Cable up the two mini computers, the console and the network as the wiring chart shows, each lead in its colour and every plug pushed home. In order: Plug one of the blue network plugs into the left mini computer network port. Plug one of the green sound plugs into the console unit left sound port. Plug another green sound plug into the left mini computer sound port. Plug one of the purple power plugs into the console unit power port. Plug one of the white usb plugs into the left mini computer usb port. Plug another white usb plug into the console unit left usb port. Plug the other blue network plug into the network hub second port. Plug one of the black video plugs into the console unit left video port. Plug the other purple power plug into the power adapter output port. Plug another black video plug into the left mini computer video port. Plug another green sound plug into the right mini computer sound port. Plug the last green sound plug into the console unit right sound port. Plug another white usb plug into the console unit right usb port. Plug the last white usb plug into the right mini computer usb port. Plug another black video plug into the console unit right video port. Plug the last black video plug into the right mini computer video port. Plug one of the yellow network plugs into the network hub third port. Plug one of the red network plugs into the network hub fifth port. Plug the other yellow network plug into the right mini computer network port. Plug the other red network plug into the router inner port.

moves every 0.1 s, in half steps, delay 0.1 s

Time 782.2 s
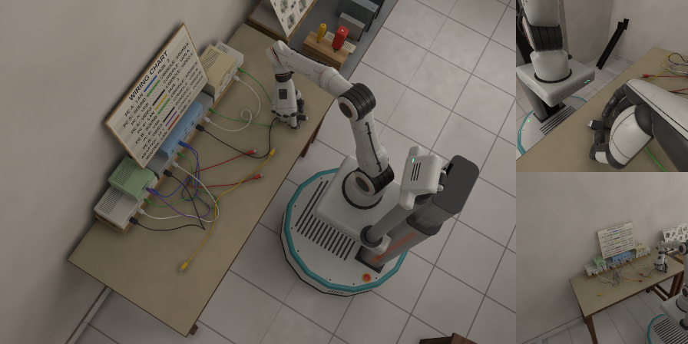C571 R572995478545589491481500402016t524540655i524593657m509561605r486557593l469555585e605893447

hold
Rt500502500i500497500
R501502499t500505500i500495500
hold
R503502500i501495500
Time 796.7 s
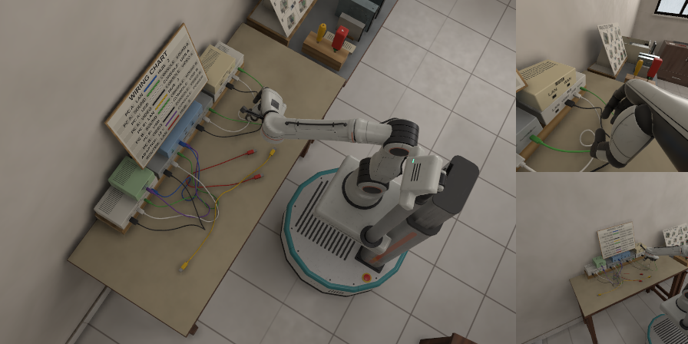C571 R521965471458589519539498592012t524544655i525590657m509562605r486558593l470556584e635879410

R480492396497478500500
R478494397499478499500
R477492396497478497500
R476492397496478499500
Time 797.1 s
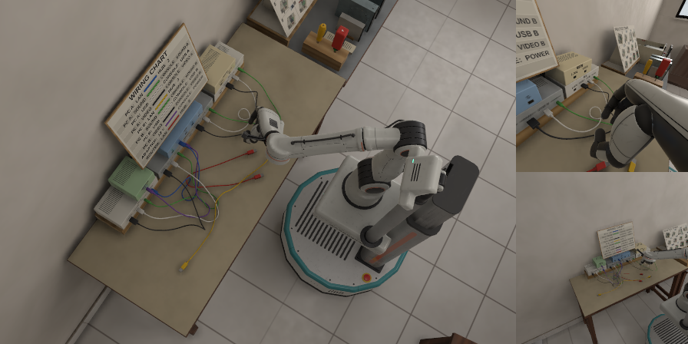C571 R517963448456589512523498597011t524544655i525590657m509562605r486557594l470556584e641879409

R473494398497476500500
R468496399497474500500
R463500399497474500500
R459504401497474500500
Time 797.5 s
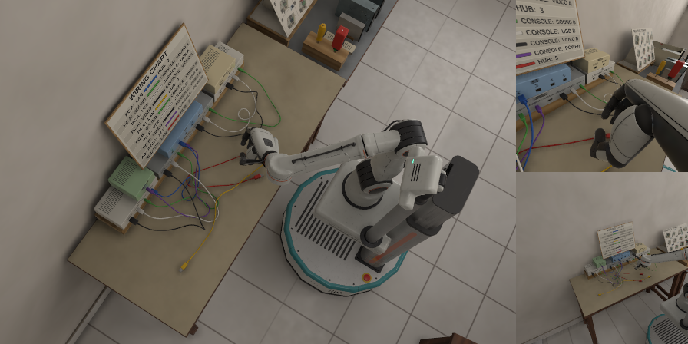C571 R511962425455589504506498600011t524544655i525590657m509562605r486557594l470556584e640879410

R457506402497474500500
R457506405497472500500
R456506404497472500500
R456506404497474500500
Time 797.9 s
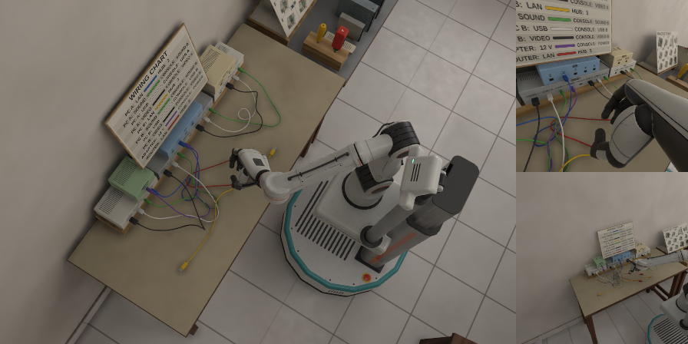C571 R502964404455589496487498599011t524544655i525590657m509562605r486557594l470556584e633879408

R456506401496474502500
R456506401496472502500
R456506404499472501500
R454506402499472501500
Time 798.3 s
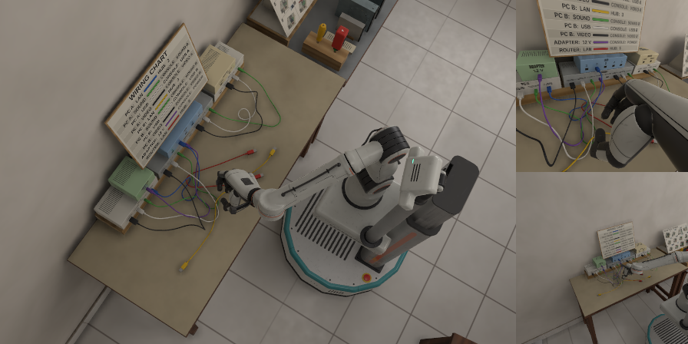C571 R493966382457589487468499595011t524544655i525590657m509562605r486557594l470556584e625879404

R454506402499474501500
R456506404497474500500
R455512405496474502500
R452520408497474503500
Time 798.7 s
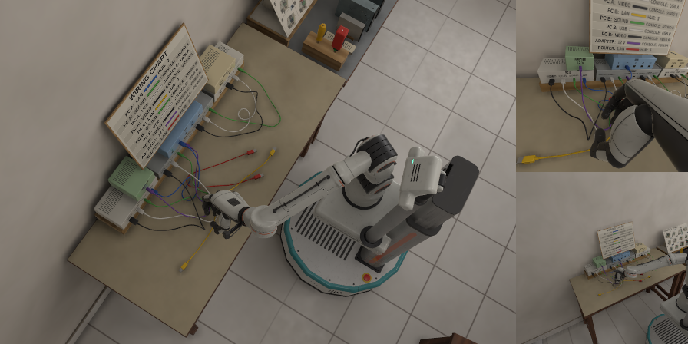C571 R483968360461590479451499587011t524544655i525590657m509562605r486557594l470556584e616882398

R449536411499474501500
R448548418499474501500
R450558425497476503500
R453558434497478503500
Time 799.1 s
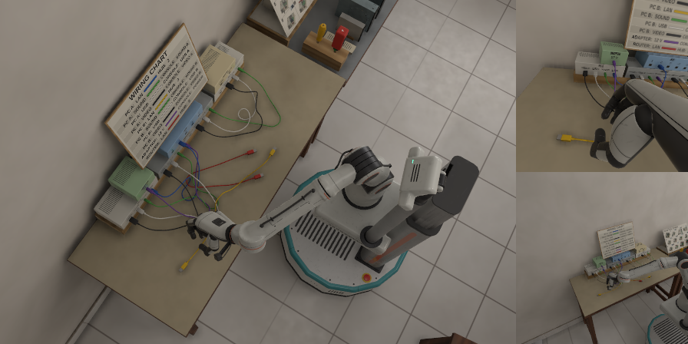C571 R473976341466590472436499577011t524544655i525590657m509562605r486557594l470556584e604887390

R464556450497484503500
R476548470497490503500
R488528486
R496508496499498501500
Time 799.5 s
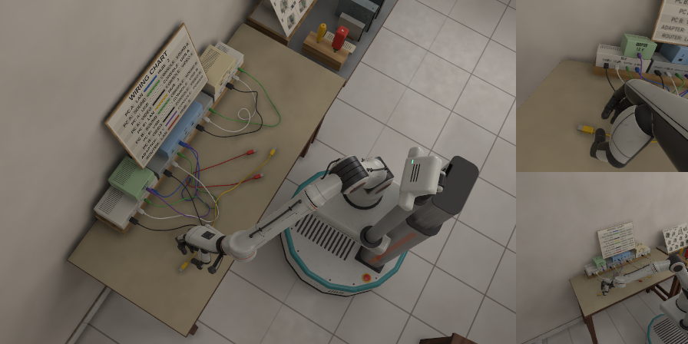C571 R466988331468589468428500569011t524544655i525590657m509562605r486557594l470556584e595893384

hold
R501498501
R501500501
hold
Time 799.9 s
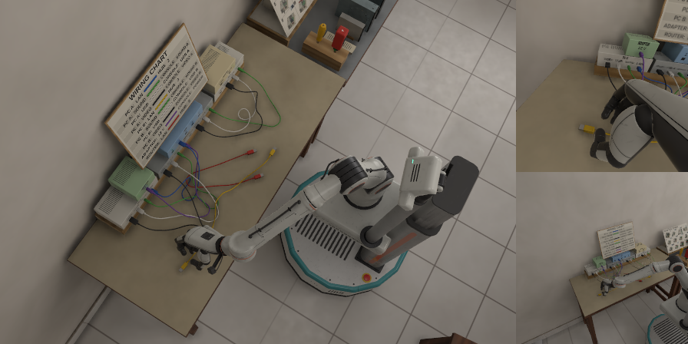C571 R466988331468589467428500569011t524544655i525590657m509562605r486557594l470556584e595893384

hold
R500500503
hold
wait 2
R491512483500498500500
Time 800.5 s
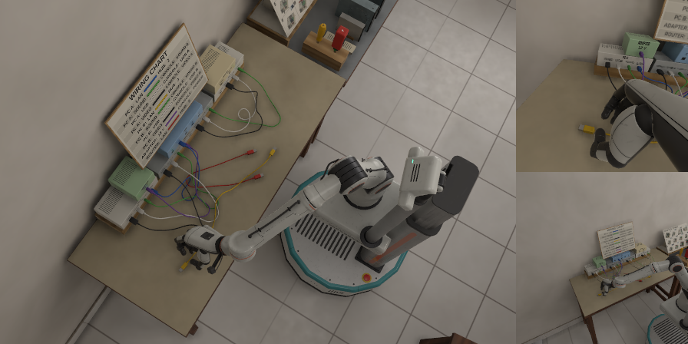C571 R466988331468589467428500569011t524544655i525590657m509562605r486557594l470556584e594894384

R481528471500496500500
R485538478499496499500
R495534490
R501518499
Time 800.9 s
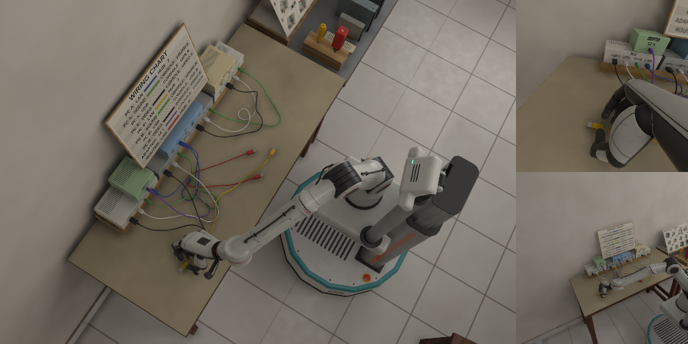C571 R463994327470589467426500567011t524544655i525590657m509562605r486557594l470556584e590897381

R501506499
hold
R501502501
Rt500502500i500498500
Rt500504500i500495500
R501504501
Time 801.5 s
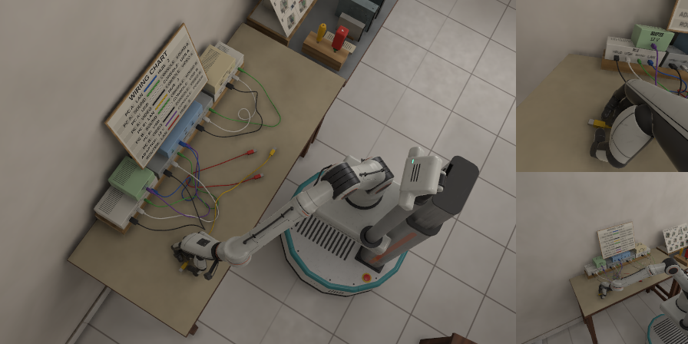C571 R463996326470589466426501567011t524544654i525590656m509562605r486557594l470556584e589898380

Rt500503500i501496500
Rt500503500i501496500
Ri501496501
Rt500503501i500496501
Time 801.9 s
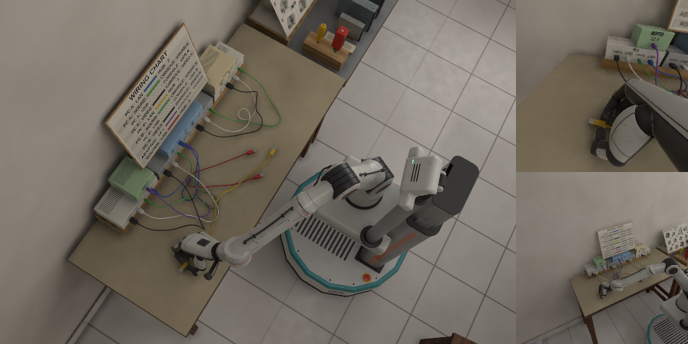C571 R463996326470589466426501567005t525547654i526584656m509562605r486557594l470556584e589898380

Rt499503500i500495500
Rt499500500i500499500
Rt500503498i501497498m500500498r500500498l500500498
Rt500507497i501494496m500499495r500500496l501500496
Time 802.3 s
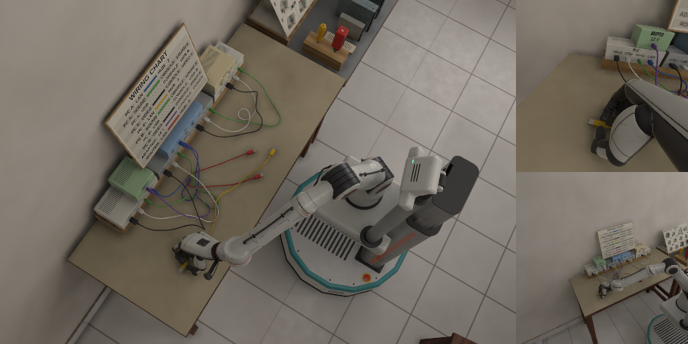C571 R463996326470589466426501567002t525548654i526581657m509562605r486557594l470556584e589898380

R501502501t500508497i501493496r500500496l501501496
Rt500508497i501492496m500500495r500500496l501501496
Ri501492497m500500495r500500496l501501497
Rm500500496r500500496l501501497
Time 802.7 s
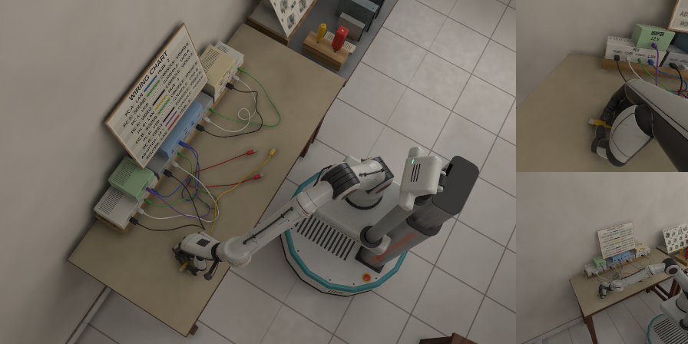C571 R463997326470589466426501567000t525550653i526580656m509562598r486557588l470557579e589898380

Rm500500496r499501496l500501497
Rm500500496r499501496l500501497
Rm500500496r500501496l500501497
Rm500501497r500501497l500501497
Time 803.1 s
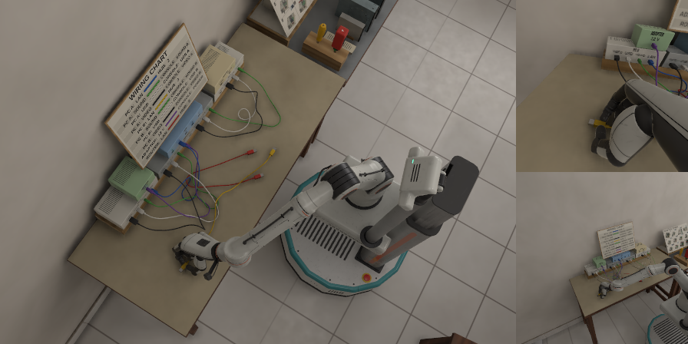C571 R463996326470589466426501567000t525549654i526580656m510562593r486558583l470558575e589898380

hold
Rm500502498r499502498l500501499
R503498503t501510496i502491495
R506480508500502500500t501513495i502488494r499502499
R512458517500508500500t501514494i502487493
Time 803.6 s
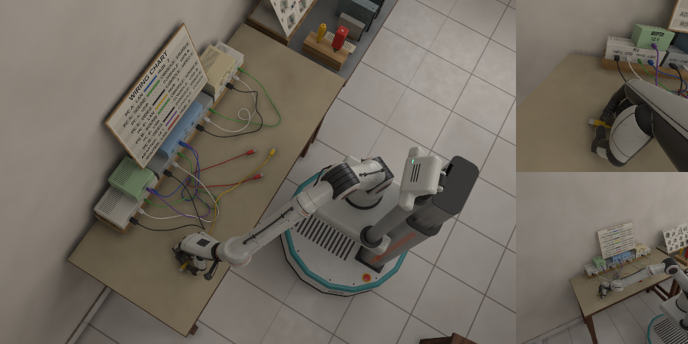C571 R463996326470589466426501567001t525550654i526580656m509564589r486560580l469559572e589898380

R525444537500518500500t501513495i502488494r500501499
R541448558501528499500t501511495i502489494r500501499
R552450571501536499500t501513495i502487494
R552454573501538499500t502514494i503486493
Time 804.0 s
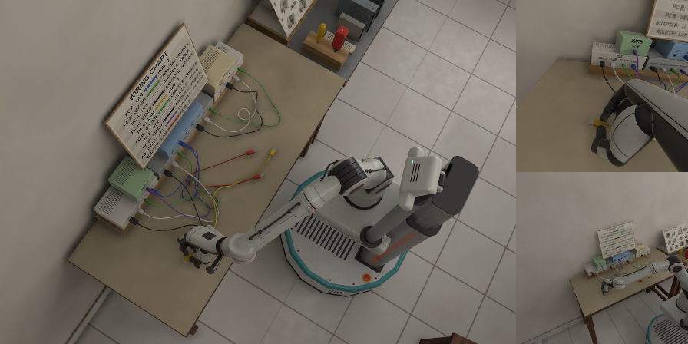C571 R468987334465589470435500576001t525550654i526580656m509564589r486561580l469560572e596893384

R550450575501536499500i503486492
R550446572501536499500
R550440572501538499500
R550438572503538497500
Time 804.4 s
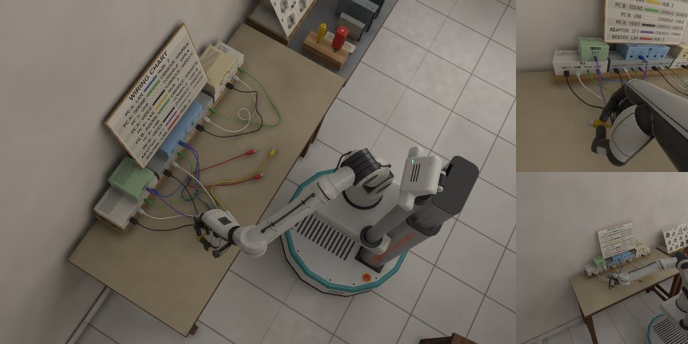C571 R478976350458589480458501591000t525550654i526580657m509564589r486561580l469560572e605887389

R549438573503536497500
R547440569501536499500
R547440569501536499500
R548438572503536497500
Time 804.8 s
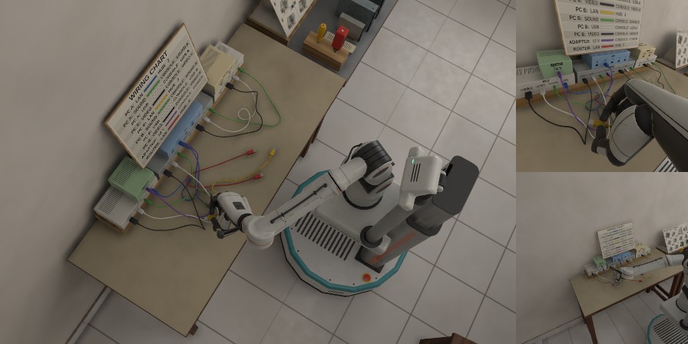C571 R488962366454589492484501599000t525550654i526580657m509564589r486561580l469560572e612883394

R548438575503538497500
R542444575501538499500
R527462583501538499500
R507484592503538497500
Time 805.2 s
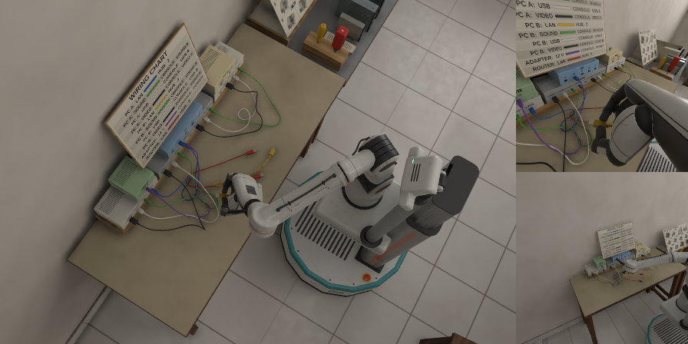C571 R498949382454589504510501599000t525550654i526580657m509564589r486561580l469560572e617881398

R486510597503534497500
R472526594501532499500
R466534594501530499500
R465534593501530499500
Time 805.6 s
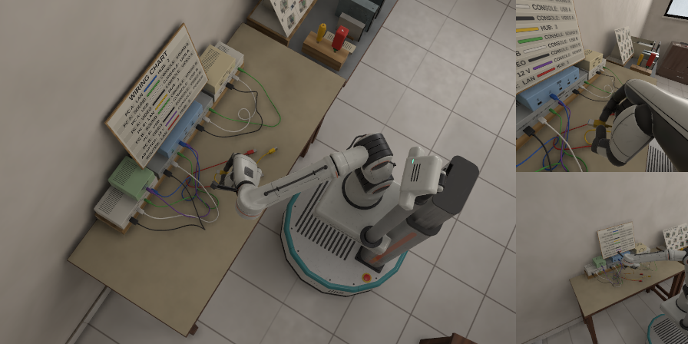C571 R496950403458589515535500594000t525550654i526580657m509564589r486561580l469560572e611883399

R466534592501528501500
R463534589501526501500
R455538584501522501500
R449540572501516501500
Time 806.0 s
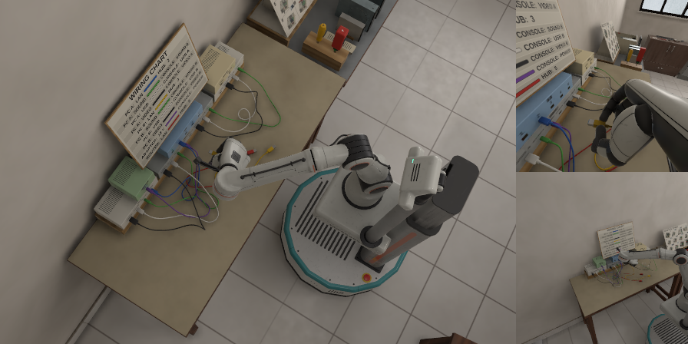C571 R488958423462589524554500584000t525550654i526580657m509564589r486561580l469560572e598888401

R451536553
R457526534501502501500
R478512515
hold
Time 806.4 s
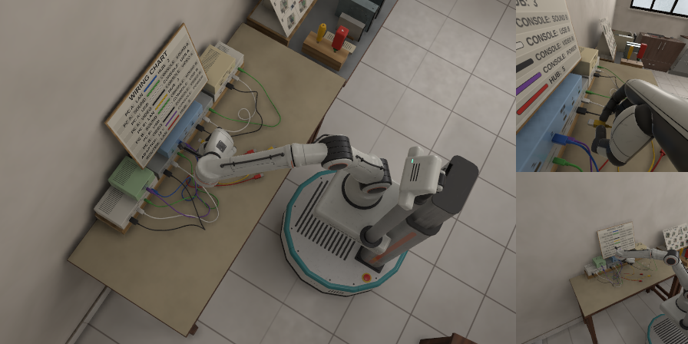C571 R477966435465590527560500580000t525550654i526580657m509564589r486561580l469560572e585895403

hold
Rt501510496i501490495m500500499
Rt501506498i501494497l500500499
hold
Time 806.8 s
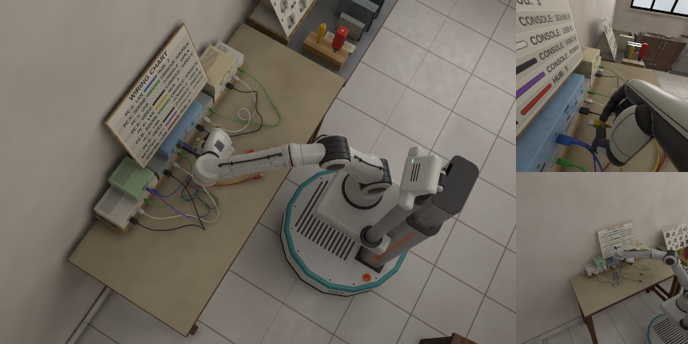C571 R476967436464589527560500580000t525550654i526580657m509564589r486561580l469560572e584896403

hold
R503496500l501500500
hold
hold
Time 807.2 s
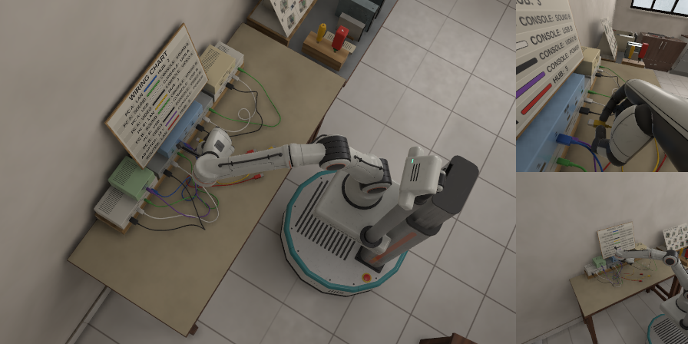C571 R476967436464589527560500580001t525550654i526580657m510564588r486561579l468560571e584896403

hold
R492498506501500501500
R479496511503502503500
R474496514
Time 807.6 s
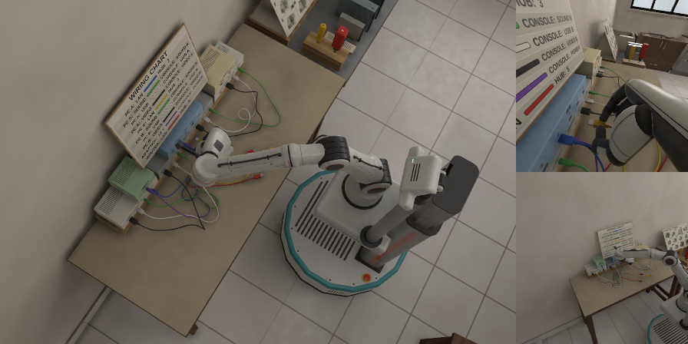C571 R475966437464589528560499580001t525550654i526580657m510564588r486561579l469560572e584896403

R474496516500502503500t501507497i501493496m500500501
R476496516t500509496i501491495
R479496513t501507497i501493496
R486498509501500501500t501508497i501492496
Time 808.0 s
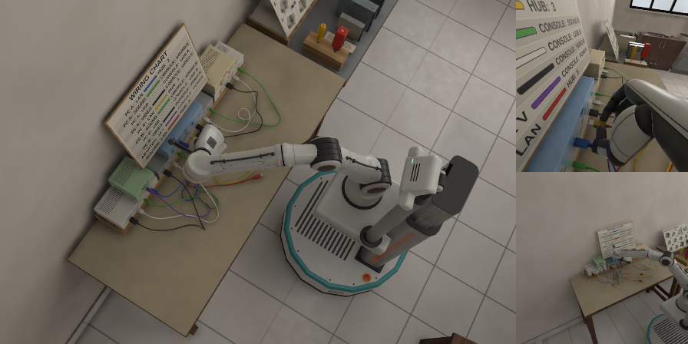C571 R469966440463588529561500579001t524550654i526580657m509564589r486561579l469560572e578901404

R493500507t502509497i502490496
Rt502511496i502489495
R499498504t503512495i502487493
Rt503514494i503486492
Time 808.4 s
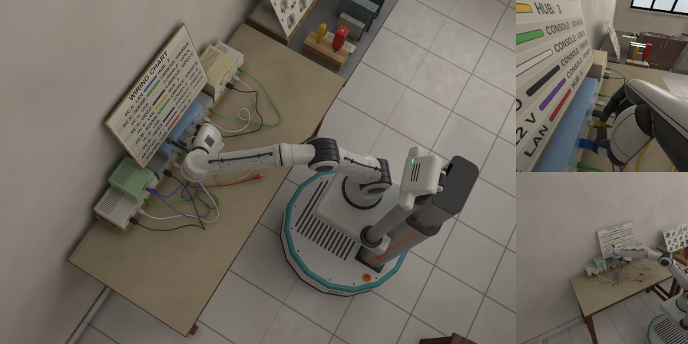C571 R467966440463588529561500579000t523550654i526580657m510564589r486561579l469560572e577902404

Rt503515493i503484491
hold
hold
R501502501500508500500
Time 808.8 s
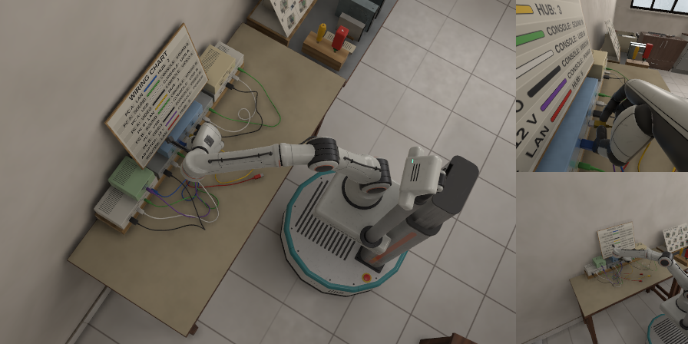C571 R467965441463588529561500579000t523550654i526580657m510564589r486561579l469560572e577902404

R501502501500514500500
hold
R500502503
R499502504
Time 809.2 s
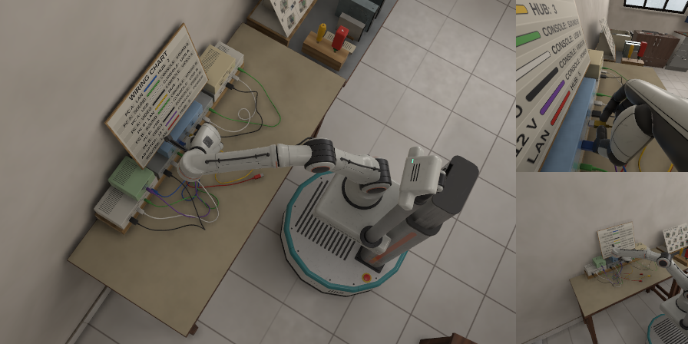C571 R467965441464588531566500576000t523550654i526580657m510564589r486561579l469560572e574904404

R495502506
R493502507
R493504507
R495504506501504499500
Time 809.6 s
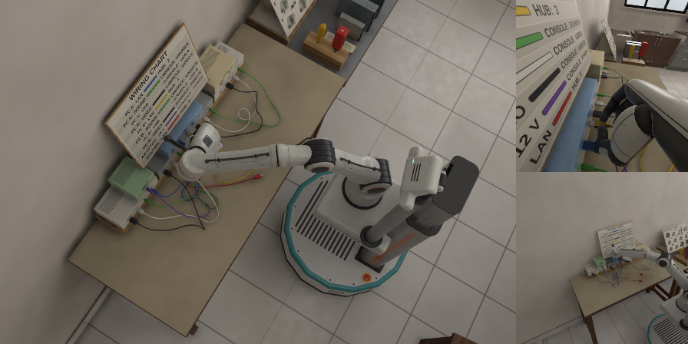C571 R466965441464588531565500576000t521551654i526580658m510564589r486561579l469560572e574905404

hold
hold
hold
R499506501501508499500
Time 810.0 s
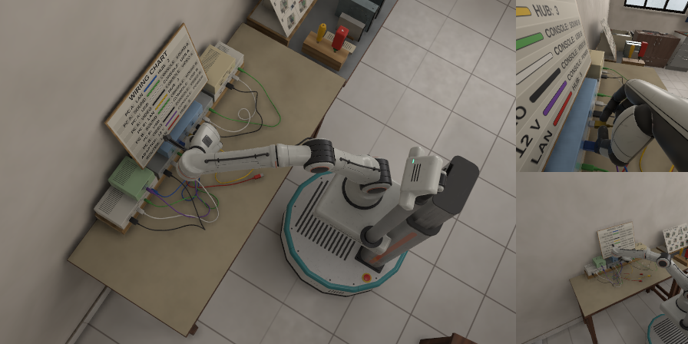C571 R466965441464588531565500576000t520551654i526580658m510564589r486561579l469560572e573905404

R499508499501512499500
R501510501
R502510507
R500510506
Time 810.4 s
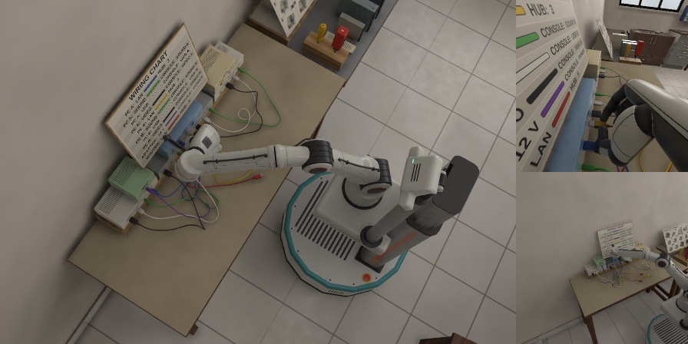C571 R466966441465588532568501573000t520551654i526580658m510564589r486561579l469560572e572906404

R497510503
R497508503
R500506503
hold
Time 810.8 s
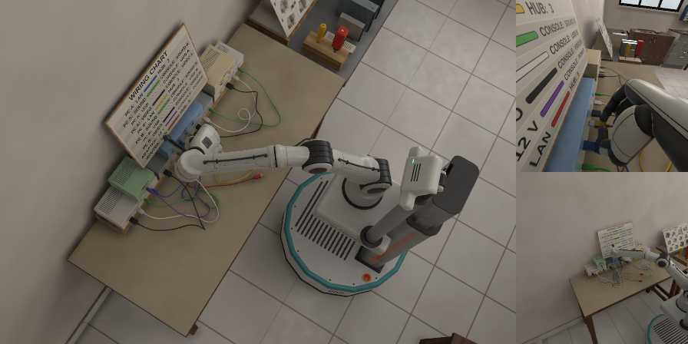C571 R466966441465588532568501573000t521551654i526580658m510564589r486561579l469560572e572907404

hold
hold
R499504501
R497504500
R499502499501500499500
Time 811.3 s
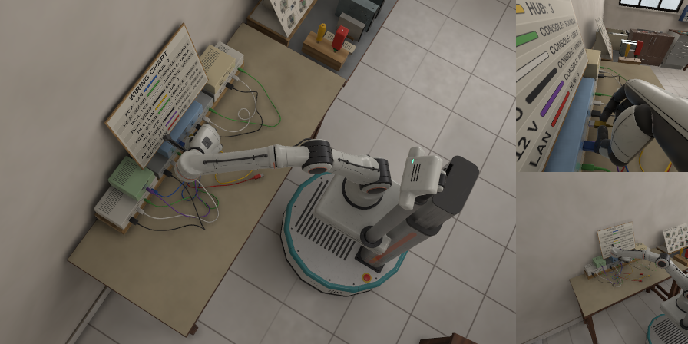C571 R466966441465588532569500573000t521551654i526580658m510564589r486561579l469560572e572907404

R501502501
R500500503
R499500501
R499500499
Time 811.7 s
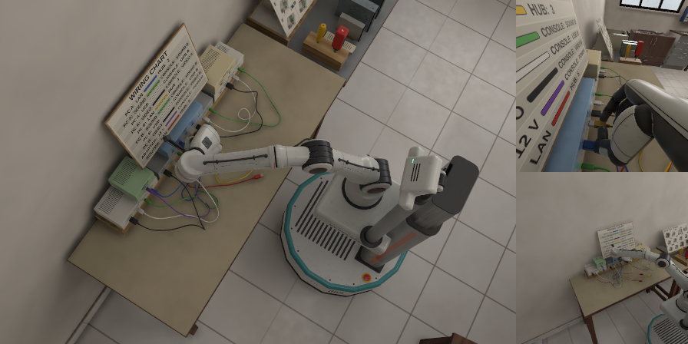C571 R466965440465588532568500573000t521551654i526580658m510564589r486561579l469560572e572906403

R501500501
R501498501
R497498500
hold
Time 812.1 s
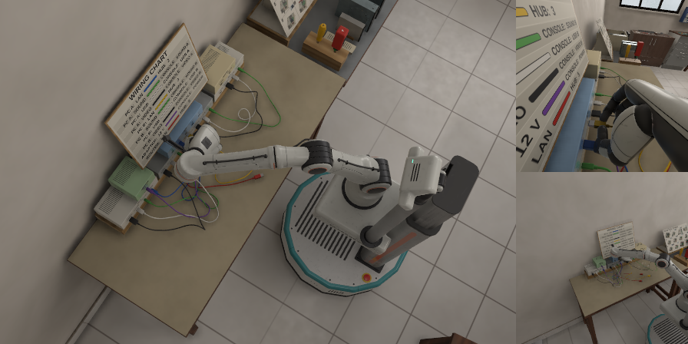C571 R466965440465588533568500573000t521551654i526580658m510564589r486561579l469560572e572907403

R503504503
hold
R502504504
hold
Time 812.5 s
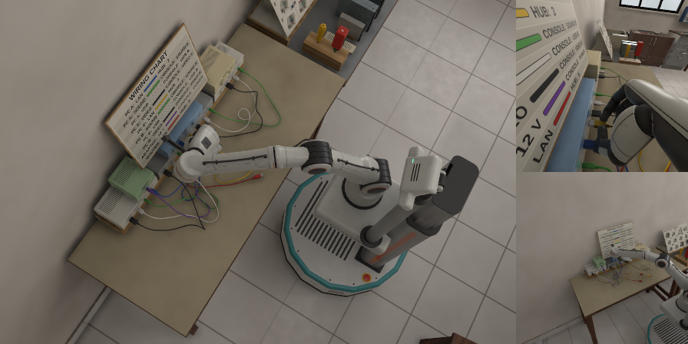C571 R466965440465588533568500573000t522551654i526580657m510564589r486561579l469560572e572907403

hold
R506500500
R510502498
R511504497
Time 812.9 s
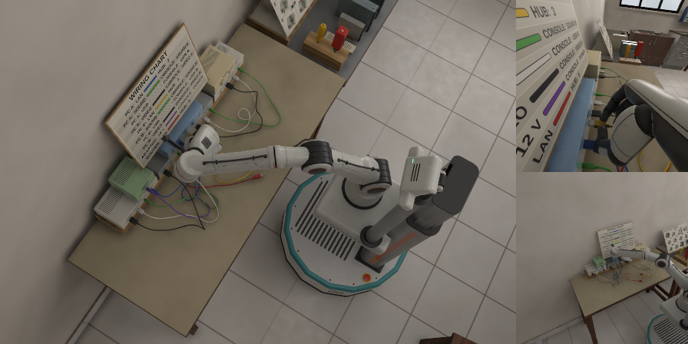C571 R466965440465588533568500573000t522551654i526580657m510564589r486561579l469560572e572907403

R510500495t502511496i503488494m500500499
Rt501509497i502490495
Rt501507498i501492496
Rt503507498
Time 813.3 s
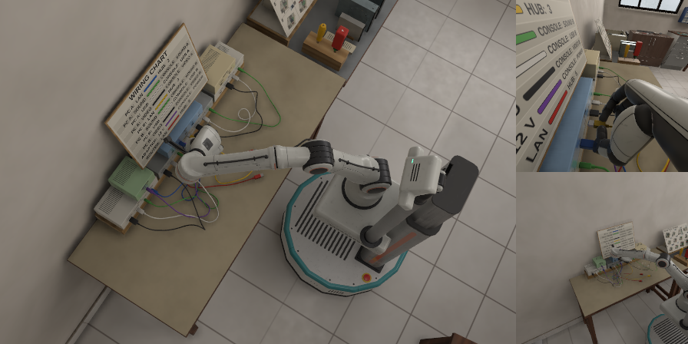C571 R467965439465588533569500573000t522551654i527580658m510564588r486561579l469560572e573906403

hold
hold
hold
R502500507500492500500
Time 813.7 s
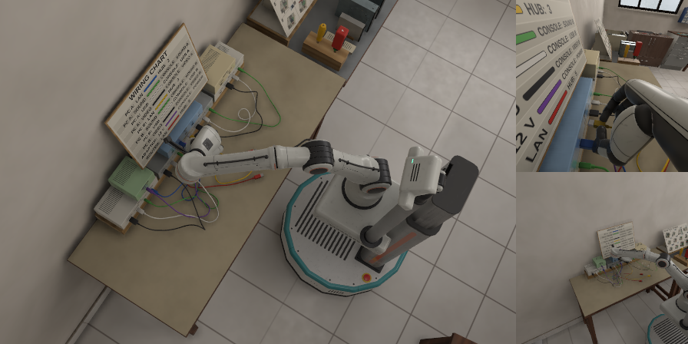C571 R467965439466588533569500573000t523550655i526580657m510564588r486561579l469560572e573906403

R502500510500486500500
R500500511500490500500t502509496i502491495m500500501
R497500506t502510496i502490495
R496498504t502509497i502491496
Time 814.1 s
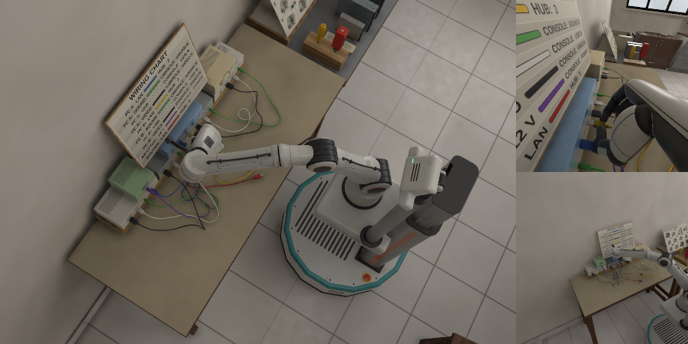C571 R467966441464588530563500577000t523550655i526580657m510564588r486561579l469560572e575903404

R496498504t503510496i502490495
R497500506t503511495i502488493
R499500504t504513495i502487493
Rt504514494i502485492
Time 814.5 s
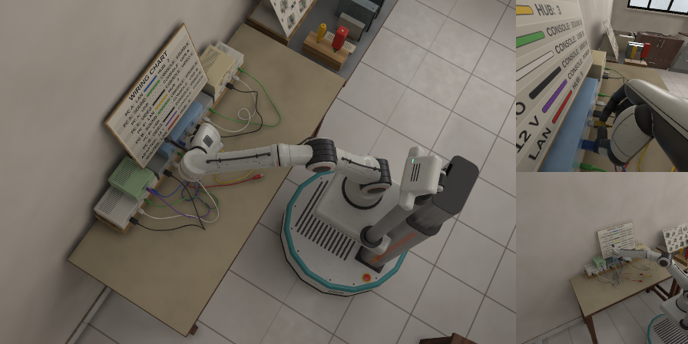C571 R466965441463588530563500578000t522551654i526580658m510564589r486561579l469560572e575904404

Rt504515493i503484491
hold
hold
R496502504t506523488i505477485m500500501r500500501l501499501
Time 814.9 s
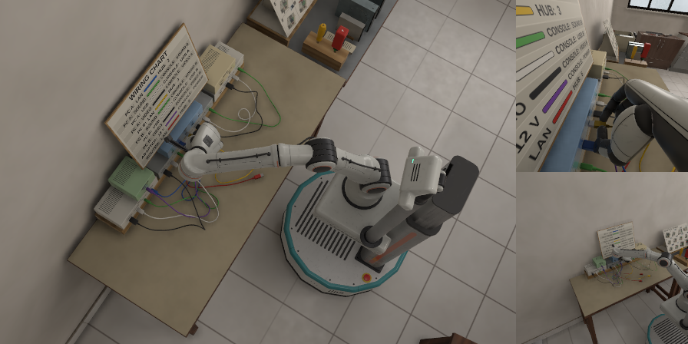C571 R466965441463588530563500578000t521551654i526580658m510564589r486561579l469560572e575904404

R490502507500504500500t507529484i507471480
R489502509500508500500t508530483i507470479l500500501
R486502509500510500500m500500499r500500499
R486504509499510499500
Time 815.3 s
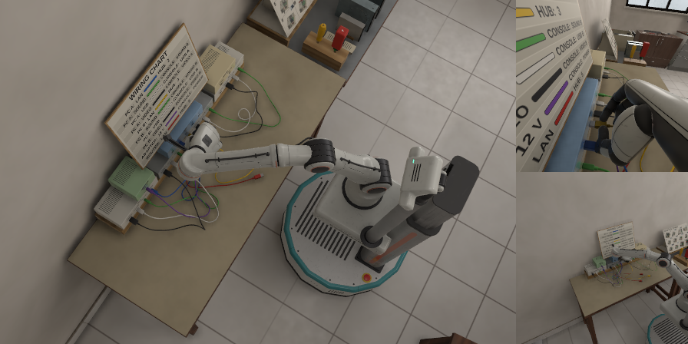C571 R465965441463588530565501576000t519552654i526581658m510564590r486561580l469559573e574905404

R488504510499512499500
R488506510500512500500
R486506512500510500500
R486508512500508500500
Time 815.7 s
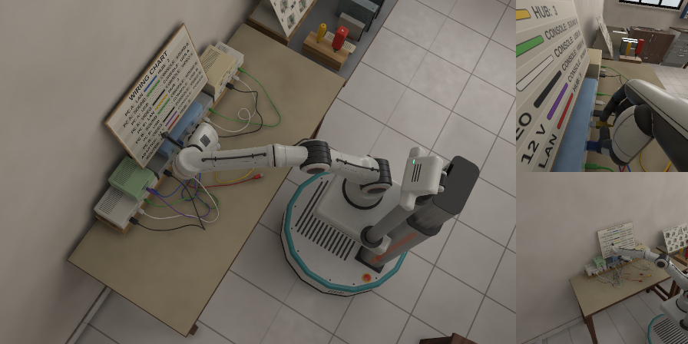C571 R465965441465588531569503572000t517553653i525581658m510564589r486561580l468559573e570908404

R488508513500508500500
R488508513500508500500
hold
R489508512500506497500
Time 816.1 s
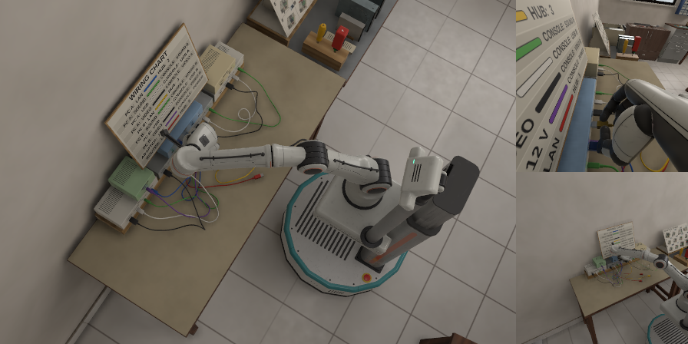C571 R464964441465588531572505569000t516553653i525581659m510564589r486561580l468559573e569910405

R491508513500506497500
R491510513
R491510513501502499500
hold
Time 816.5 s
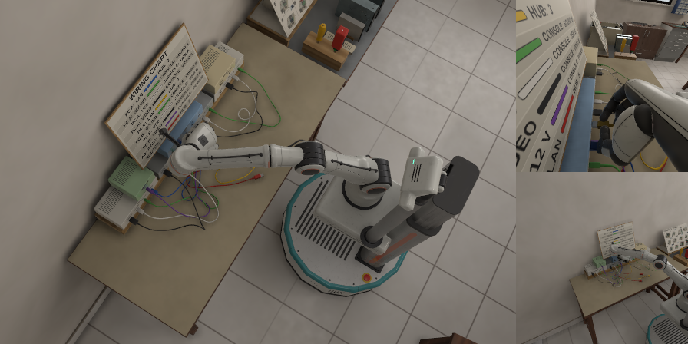C571 R464964441466589531574505567000t516553653i525581659m510564589r486561580l468559573e567912405

hold
R500508508506492497500t511525488i506472481l501500500
R502514513507482496500t511522489i506474483
R503518514503480497500t510521490i505476484
R507518510497484500500t509520490i505477485
